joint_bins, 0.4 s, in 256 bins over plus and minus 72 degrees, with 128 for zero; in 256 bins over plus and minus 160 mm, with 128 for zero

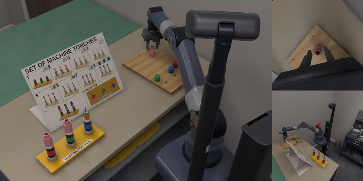R joints 18 68 29 0 74 0, 719 -211 71, 15 -5 -99, -31 -95 0, 42. Torso joints 520. Base. Camera -514 693 1147, 62 -40 -67, -54 -84 0

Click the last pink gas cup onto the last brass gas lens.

128 129 130 128 125 128 98 128 128 128 128
